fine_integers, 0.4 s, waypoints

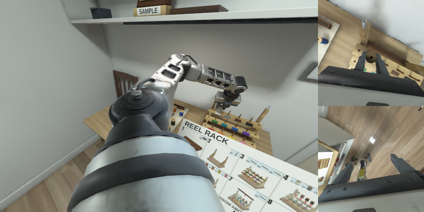R 386 -314 264, 0 0 -100, 0 -100 0, 110. L 517 528 164, 21 37 -90, 87 -50 0, 28. Base. Head 80 37. Camera 55 85 562, 14 79 -60, 98 -17 0
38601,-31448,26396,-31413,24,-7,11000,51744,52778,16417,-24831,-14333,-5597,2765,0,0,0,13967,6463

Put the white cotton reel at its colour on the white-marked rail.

38629,-31423,26392,-31416,23,0,11000,51735,52796,16223,-24898,-14381,-5527,3966,1,-2,-3,13951,6464
